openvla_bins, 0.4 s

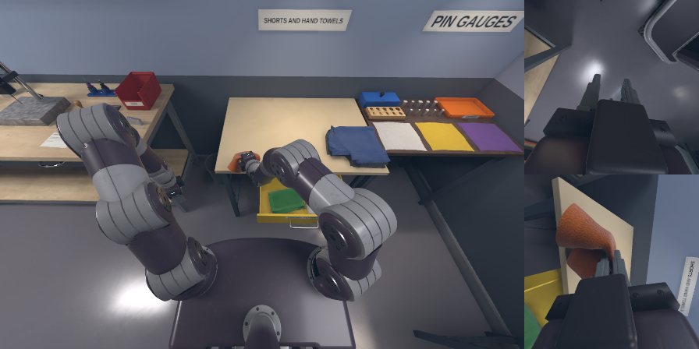R -89 -86 831, -39 -43 82, -19 -83 -52, 10. L -363 95 775, -1 55 83, 50 73 -48, 40. Base. Head 0 56. Camera 1595, 0 -56 -83

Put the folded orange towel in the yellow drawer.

131 140 119 127 106 95 14 128 128 128 128 128 128 108 128 128 128 128 128
